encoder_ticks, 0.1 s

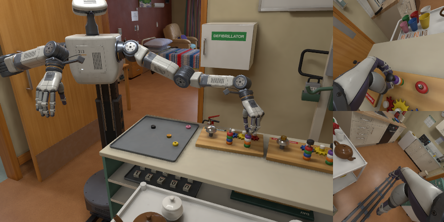R joints 88 13 -76 86 -127 90 -112, 625 21 298, 0 0 -100, 100 0 0, 96, tips 15 -12 123, 21 106 124, 4 106 125, -13 107 122, -28 104 102. L joints 35 60 23 33 48 -65 -37, 451 821 116, 1 -1 -100, -92 -39 0, 20, tips 15 -29 124, 24 -65 126, 6 -64 125, -10 -43 56, -22 -42 50. Torso joints 764. Base. Camera 1474 485 640, -92 -5 -39, -4 100 -2
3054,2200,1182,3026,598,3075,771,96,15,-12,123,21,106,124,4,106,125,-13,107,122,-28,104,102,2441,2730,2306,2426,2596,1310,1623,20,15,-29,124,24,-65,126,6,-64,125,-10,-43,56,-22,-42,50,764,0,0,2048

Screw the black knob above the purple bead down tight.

3055,2200,1182,3026,598,3075,772,96,15,-12,123,21,106,124,4,106,125,-13,107,122,-28,104,102,2397,2720,2317,2481,2566,1320,1722,21,15,-28,124,24,-67,126,6,-66,125,-10,-42,56,-21,-42,50,764,0,0,2048
